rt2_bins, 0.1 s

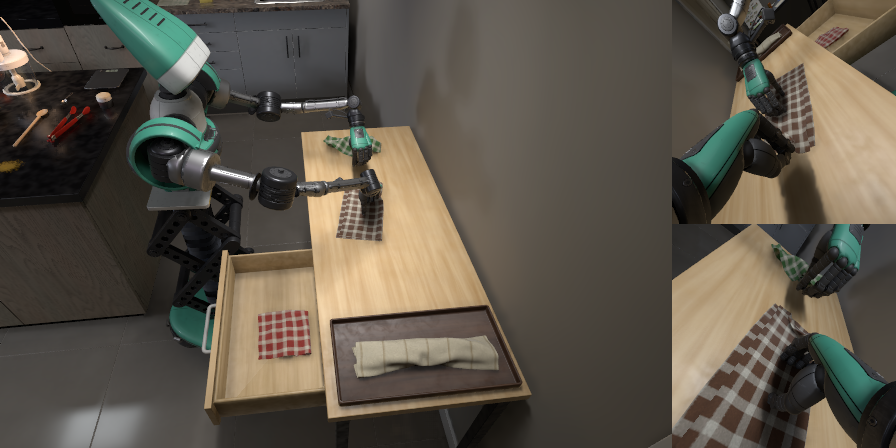R 592 -66 877, 0 0 -100, 23 97 0, 55, tips 15 12 124, 21 82 125, 4 82 126, -13 82 121, -27 84 109. L 587 120 932, 0 -7 -100, -7 100 -7, 0, tips 13 -42 122, 23 -48 125, 4 -50 126, -13 -51 122, -28 -53 109. Base. Camera 354 -1139 1863, 9 71 -70, 99 -12 0

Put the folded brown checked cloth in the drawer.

0 128 128 127 128 128 128 108 128 128 128 128 128 128 128 128 128 128 128 128 128 128 128 128 128 128 128 128 128 254 128 128 128 128 128 128 128 128 128 128 128 128 128 128 128 128 128 128
